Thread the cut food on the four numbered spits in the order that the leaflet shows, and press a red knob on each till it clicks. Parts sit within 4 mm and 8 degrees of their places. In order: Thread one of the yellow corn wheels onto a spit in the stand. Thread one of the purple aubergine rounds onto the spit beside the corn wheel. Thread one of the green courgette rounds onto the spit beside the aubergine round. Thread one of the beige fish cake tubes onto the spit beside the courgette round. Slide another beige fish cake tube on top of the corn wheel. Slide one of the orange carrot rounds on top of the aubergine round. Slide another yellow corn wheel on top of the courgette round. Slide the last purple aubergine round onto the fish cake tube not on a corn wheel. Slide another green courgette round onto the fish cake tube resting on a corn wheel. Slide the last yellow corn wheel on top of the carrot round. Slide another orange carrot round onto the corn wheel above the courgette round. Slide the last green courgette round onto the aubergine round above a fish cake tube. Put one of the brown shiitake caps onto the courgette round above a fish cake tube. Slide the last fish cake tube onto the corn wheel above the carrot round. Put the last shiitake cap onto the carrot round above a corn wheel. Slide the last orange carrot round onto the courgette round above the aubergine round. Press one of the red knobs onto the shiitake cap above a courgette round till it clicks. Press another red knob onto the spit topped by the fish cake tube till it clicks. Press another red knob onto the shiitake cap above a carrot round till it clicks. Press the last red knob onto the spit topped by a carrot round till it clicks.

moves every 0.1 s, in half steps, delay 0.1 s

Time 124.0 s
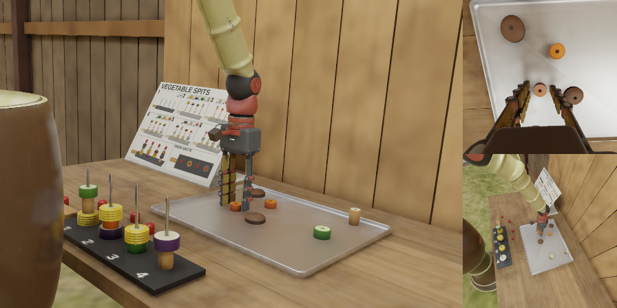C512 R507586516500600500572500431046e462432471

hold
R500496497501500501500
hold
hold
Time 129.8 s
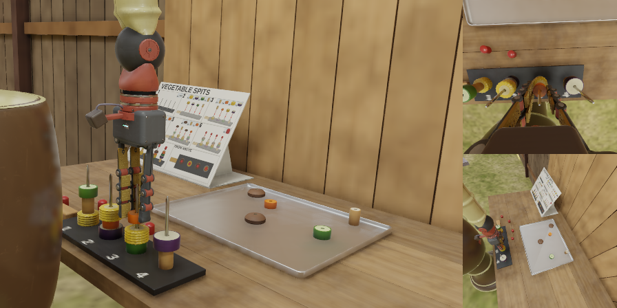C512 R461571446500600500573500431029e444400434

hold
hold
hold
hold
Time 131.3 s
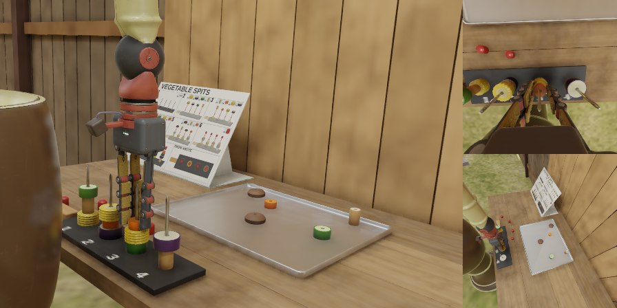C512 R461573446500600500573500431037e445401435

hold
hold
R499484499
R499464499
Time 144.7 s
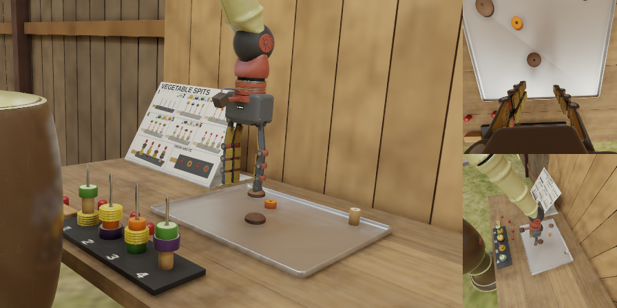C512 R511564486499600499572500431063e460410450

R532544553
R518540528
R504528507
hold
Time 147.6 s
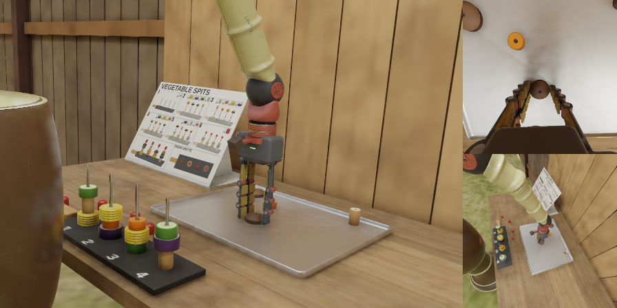C512 R518586498500600500573500432046e469431460

R499466499
R494440497500500500500
R486420495
R464418491
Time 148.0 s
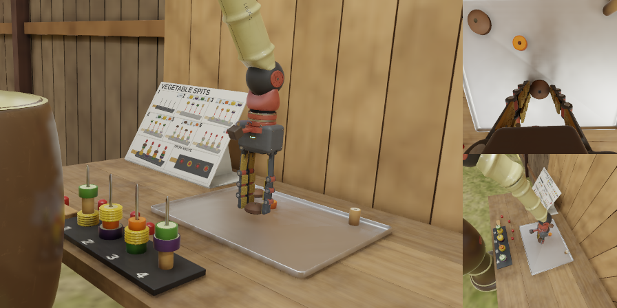C512 R517578498500600501573500432045e467426459

R435432482
R412450477
R403460474
R402466475
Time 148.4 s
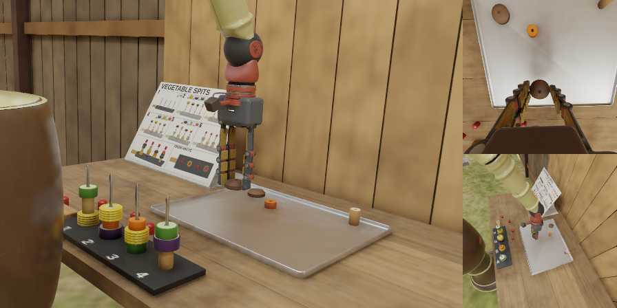C512 R503565494501600501573500432045e457411455

R402466475
R400466474
R402466473
R402466473
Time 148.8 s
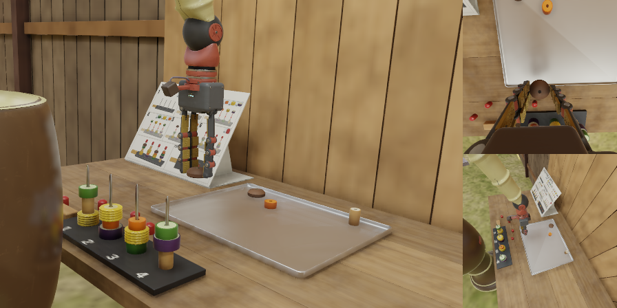C512 R482558489501600500573500432045e445400451

R403466474
R402466473500502503500
R403466474
R402468473
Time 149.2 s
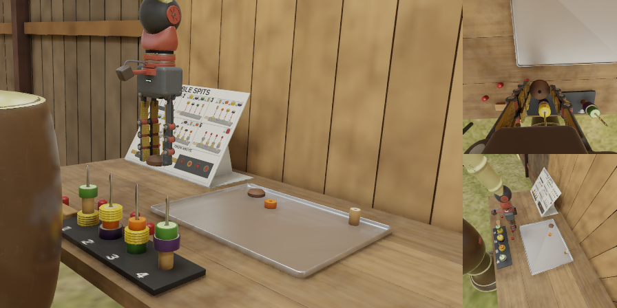C512 R461551484501600501572500431045e431391445

R402470473
R405476472
R409488474
R420498476e463492487
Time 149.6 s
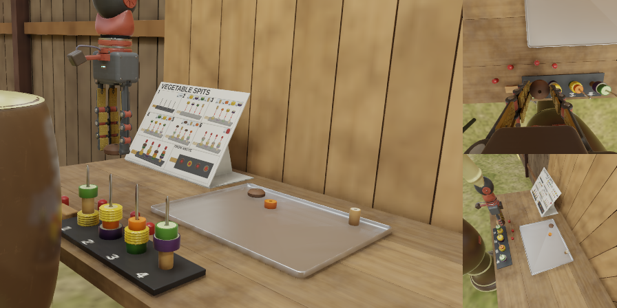C512 R441546478501600501572500431045e418384439

R442502483e474498492
R466500489e486500497
R486498495e496500502
Re502500504
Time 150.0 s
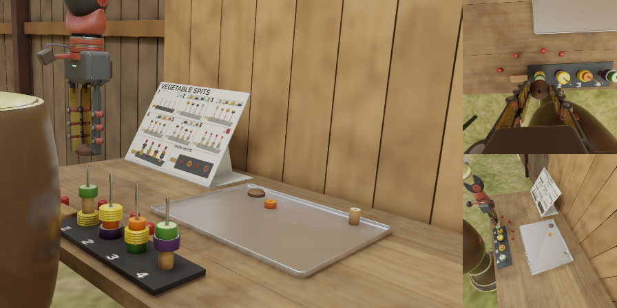C512 R430547476500600501572500431045e411382436

R500498497500500500500
hold
hold
hold
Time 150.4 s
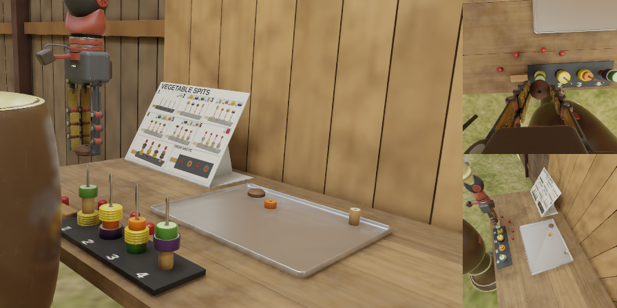C512 R430547476500600500572500431045e411382436

R501510499
R503522497
R501526496
R500524497
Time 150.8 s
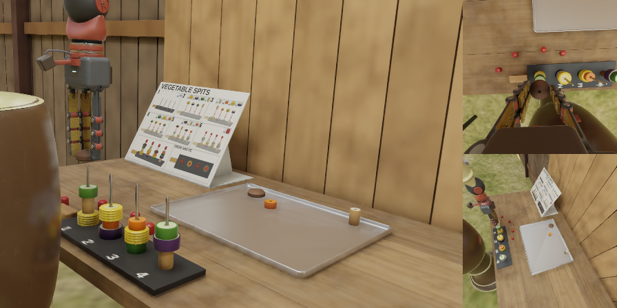C512 R430550476500600500572500431045e412384439

R500524497
R500526497
R498534496
R500540497
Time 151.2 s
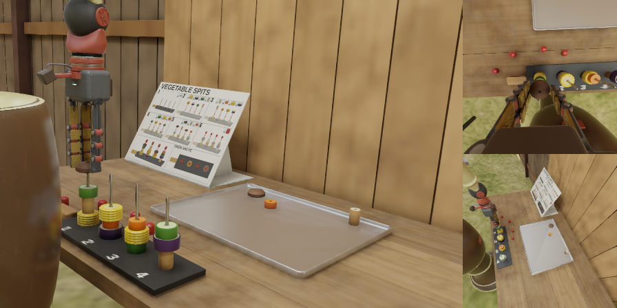C512 R430558475500600500572500431045e416389445

R500536497
R501526496
R500510497
hold
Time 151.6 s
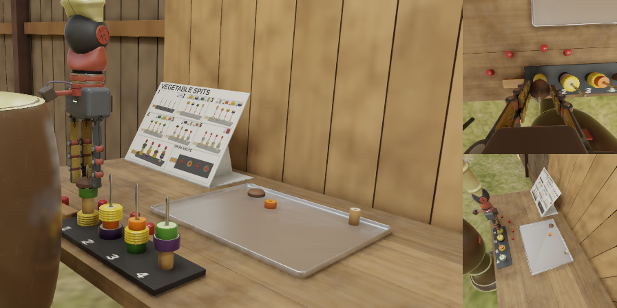C512 R430564476500600500572500431045e418394450

R498496496
hold
hold
hold
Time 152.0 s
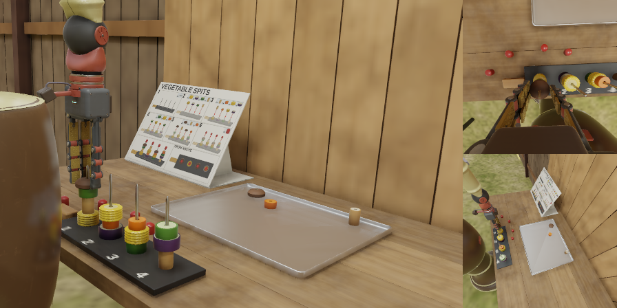C512 R430564475500600501572500431045e418394450

R503498497
R503498497
hold
hold
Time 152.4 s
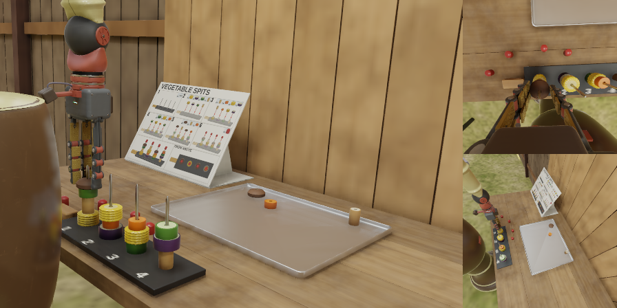C512 R430564476500600501572500431045e418394450

R500496497500500500514
R500496497500500500513
hold
R500498497
hold
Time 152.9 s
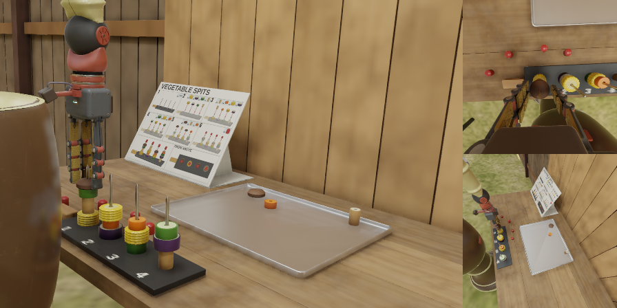C512 R430564476500600500572500431054e418394450

hold
R500494497
R500476497
R501454499
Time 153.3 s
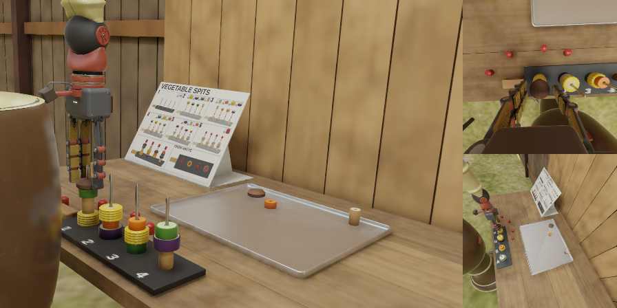C512 R430562475500600500572500431059e417393448

R506426500
R517412500
R548430505
R581462511
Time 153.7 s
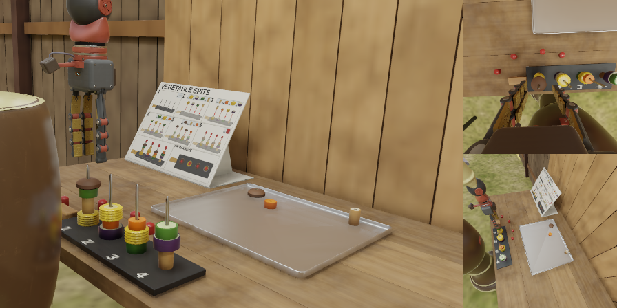C512 R433548476500600501572501431059e414385439

R602492517
R608508520
R608516517
R605516515
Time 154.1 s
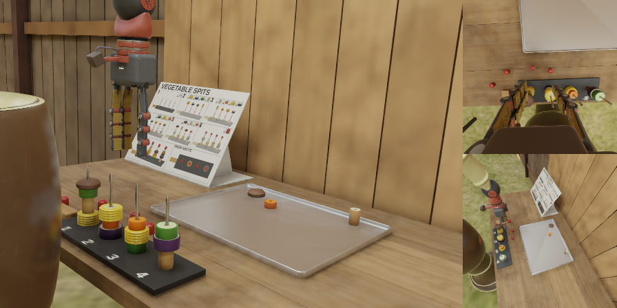C512 R457548481499600500572501431058e426387441

R605516512
R605516512
R606518516
R608518517
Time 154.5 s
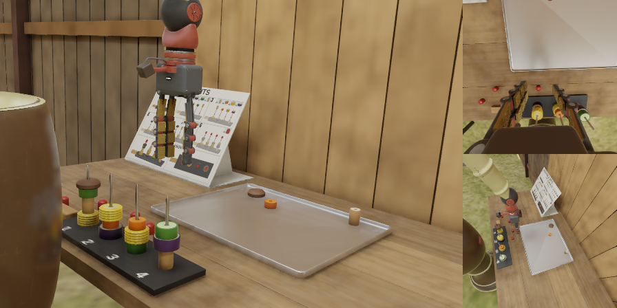C512 R479552484499600500572501431058e439394445

R606518516
R605516515
R606516516
R606516516
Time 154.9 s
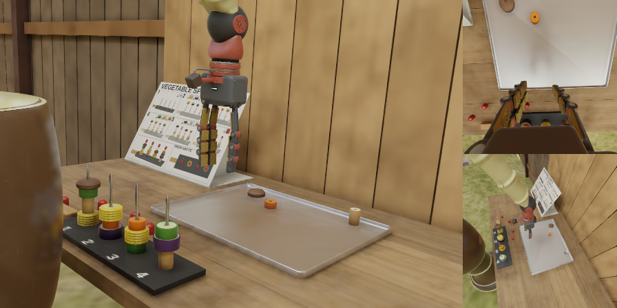C512 R498555488499600500572501431058e449400448

R606518516
R605518515
R605518515
R604516516
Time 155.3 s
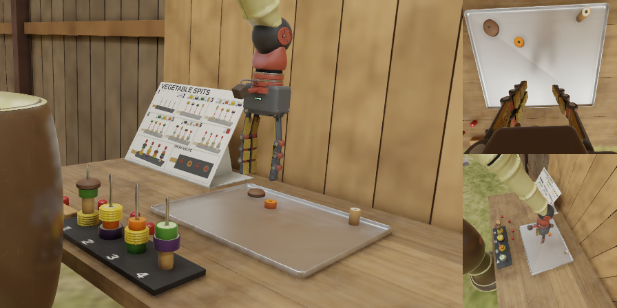C512 R524560492499600500572501431059e465413451

R604516516
R604516516
R604516516
R602516517
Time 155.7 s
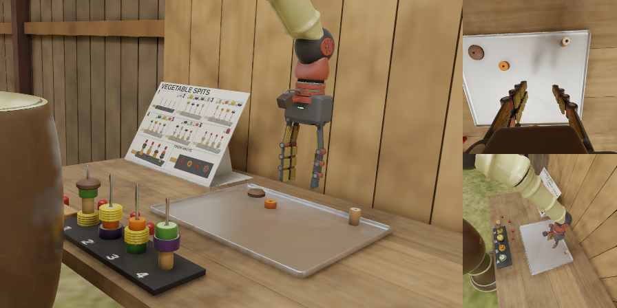C512 R547564496499600500572501431059e477428453

R602516517
R602518517
R595522516
R581528514
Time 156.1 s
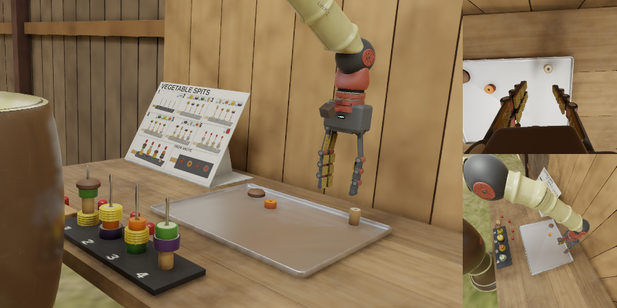C512 R566567500499600500572501431058e486442454

R550534509
R518534504
R501520501
hold
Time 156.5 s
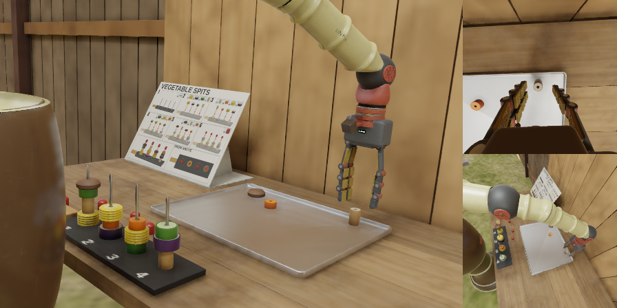C512 R576575501499600500572500431059e492460455

hold
hold
hold
hold
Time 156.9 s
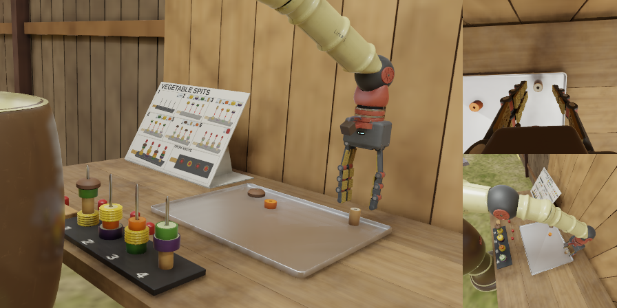C512 R576575501500600500572500431058e492460455

R494496500
R492494500
R492494500
hold
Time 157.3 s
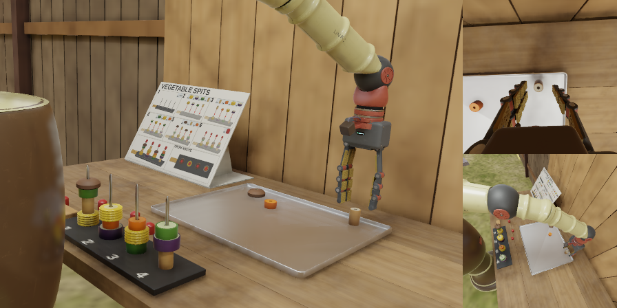C512 R576575502500600500572500431059e492460455

hold
hold
R496512502500498500481
R492530503
R490538502
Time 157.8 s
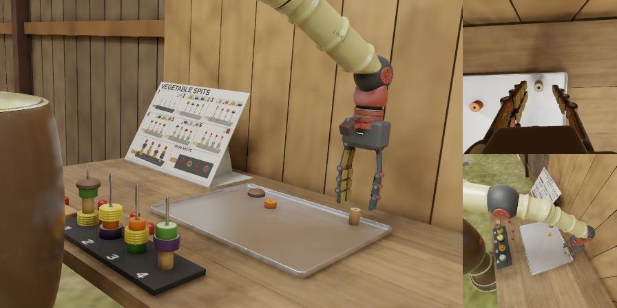C512 R576576502500600500573500431058e492461456

R496530502
R497514500
hold
hold
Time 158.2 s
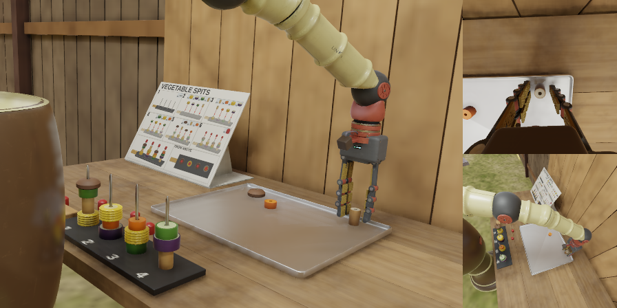C512 R575584502500600500573500432040e492467456

hold
hold
hold
R496496499500500500476
hold
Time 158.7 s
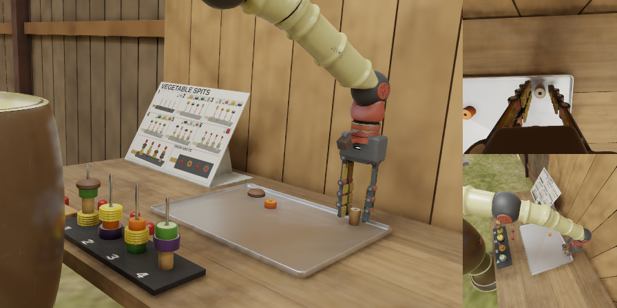C512 R575583502500600500573500432040e492467456

hold
hold
hold
hold
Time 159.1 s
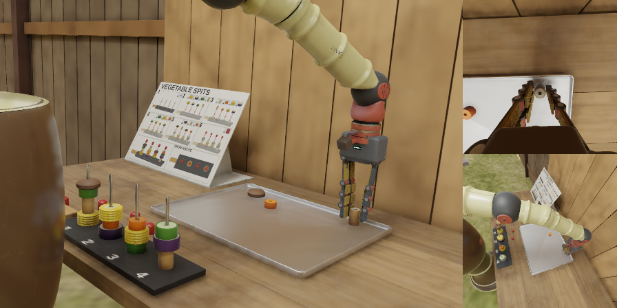C512 R575583502500600500573500432024e492466456

hold
hold
R496482499
R496462499500500500490
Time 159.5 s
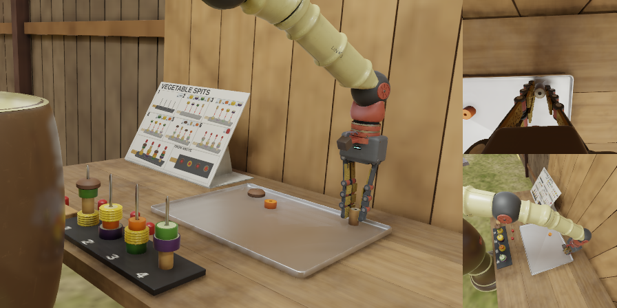C512 R575583502500600500573500432023e492466456

R489434497e492474500
R474416492
R454414487
R423440476
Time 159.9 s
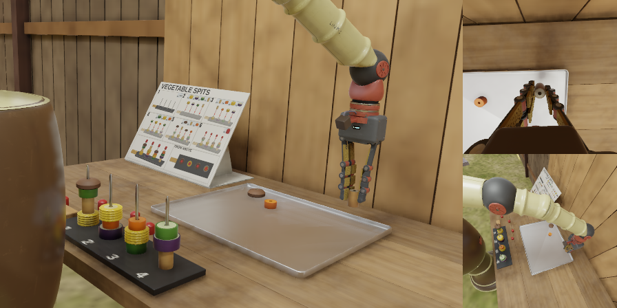C512 R572570501501600501573500431023e490455455

R402464470
R395472468
R395472468
R393474467
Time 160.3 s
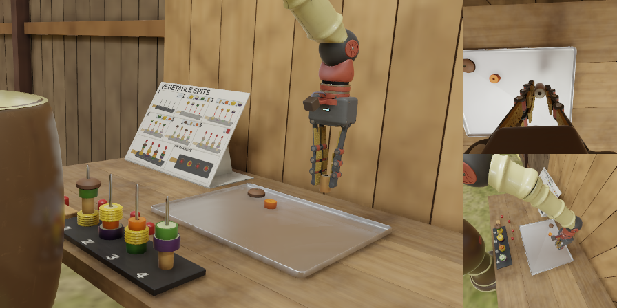C512 R552562495501600501573500432023e480432452

R393476467
R393476467
R392474466
R393474467499502501500
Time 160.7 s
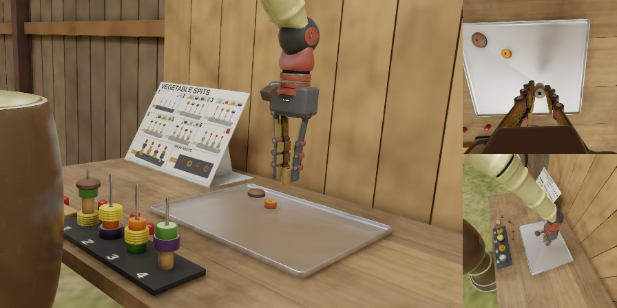C512 R527557487501600501573500432023e464412447

R393474467
R393476467
R393476467
R393476467
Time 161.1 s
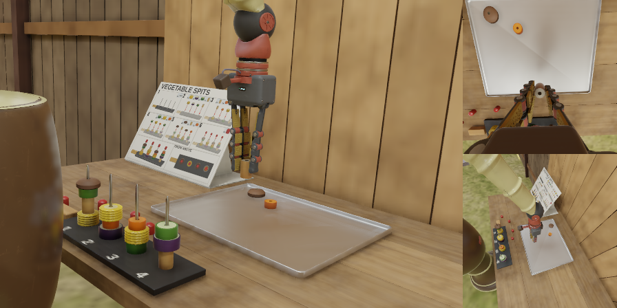C512 R505552480501600500572499431023e451400442

R395474468
R396474467
R395476466
R396476467
